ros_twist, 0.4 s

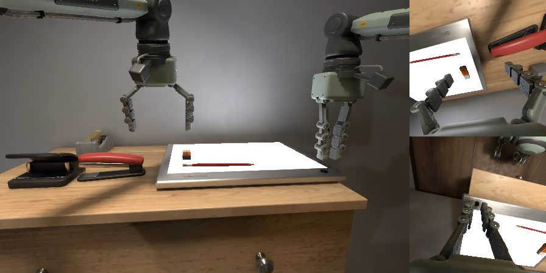R 570 -319 73, 0 0 -100, 0 100 0, 16. L 656 49 111, 26 -1 -97, 3 100 0, 116. Camera 161 -9 197, 97 -9 -21, -9 -100 0

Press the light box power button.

right_twist: {linear: {x: -0.093, y: 0.016, z: 0.099}, angular: {x: -0.02, y: -0.01, z: 0.00}}
right_gripper: {position: 0.077}
left_twist: {linear: {x: 0.000, y: 0.000, z: 0.000}, angular: {x: 0.00, y: 0.00, z: 0.00}}
left_gripper: {position: 0.116}
